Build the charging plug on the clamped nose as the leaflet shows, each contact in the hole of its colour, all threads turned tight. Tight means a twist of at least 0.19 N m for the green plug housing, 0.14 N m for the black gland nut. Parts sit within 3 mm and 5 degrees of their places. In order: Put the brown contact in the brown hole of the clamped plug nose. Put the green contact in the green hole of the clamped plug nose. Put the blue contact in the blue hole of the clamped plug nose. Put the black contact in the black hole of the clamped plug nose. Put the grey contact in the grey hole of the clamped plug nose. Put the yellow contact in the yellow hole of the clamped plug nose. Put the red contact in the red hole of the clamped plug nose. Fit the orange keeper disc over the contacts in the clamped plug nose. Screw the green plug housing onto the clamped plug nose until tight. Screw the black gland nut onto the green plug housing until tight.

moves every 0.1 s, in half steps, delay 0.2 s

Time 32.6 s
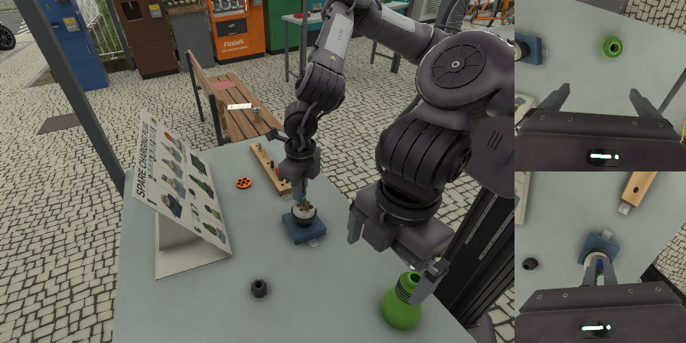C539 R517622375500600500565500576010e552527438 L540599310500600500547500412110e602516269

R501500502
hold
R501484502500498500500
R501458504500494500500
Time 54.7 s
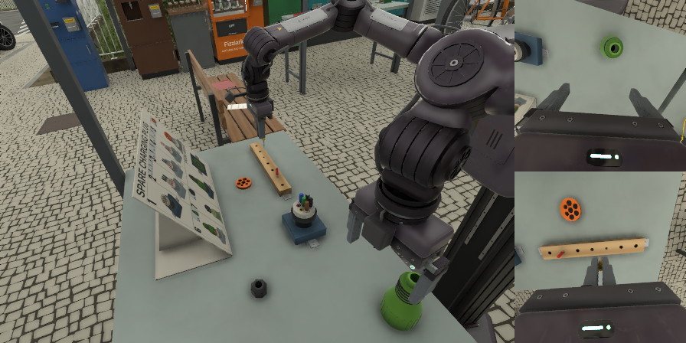C539 R494614441500600500466500594007e562531472 L540599310500600500547500412110e602516269

R533484399e487478456
R533486399e486476449
R531486399e484482448
R530488398e482488445
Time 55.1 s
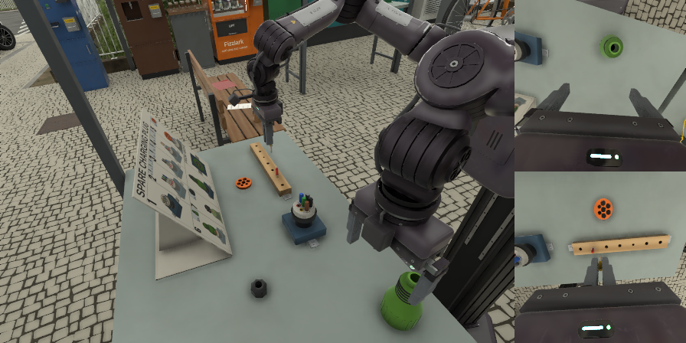C539 R501609419500600500466500594007e560525463 L540599310500600500547500412110e602516269

R530488398e488480436
R531488399e491480433
R531486399
R532486401
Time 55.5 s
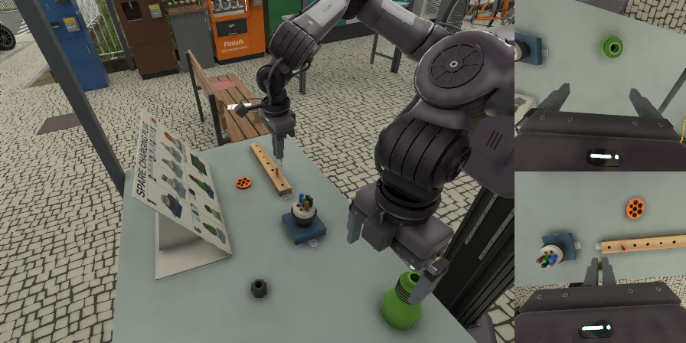C539 R507607396500600500466500594007e558521450 L540599310500600500547500412110e602516269

R531488404
R530488406e501486422
R525498423e505488431
R517514450
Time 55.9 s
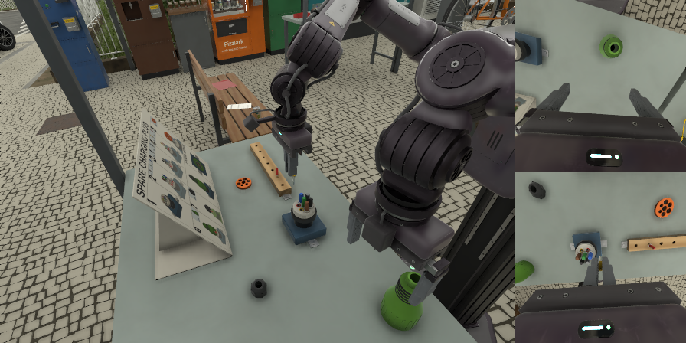C539 R513604374500600500466500594007e556519435 L540599310500600500547500412110e602516269

R509520475
R504512494
hold
hold
